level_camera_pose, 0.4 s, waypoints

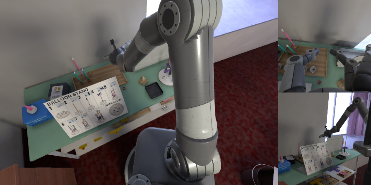R -162 641 647, -38 53 76, 88 -6 48, 32, tips 0 -29 175, 30 125 157, 0 27 178, -30 125 157. Camera 938, 0 87 49, 100 0 0
R459660412462553576588494548032t500500500i500500500m500500500r500500500

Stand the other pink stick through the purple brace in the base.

R424665408461553575587494549033i500499501m500501500
